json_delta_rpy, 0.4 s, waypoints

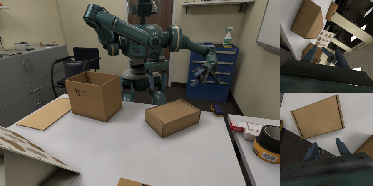R 441 -4 176, 21 6 -98, 27 -96 0, 60. L 414 206 176, 53 -83 -14, 32 4 95, 60. Base. Camera 1132 -218 478, -89 15 -43, 18 98 -2

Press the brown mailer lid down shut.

{"done": true}
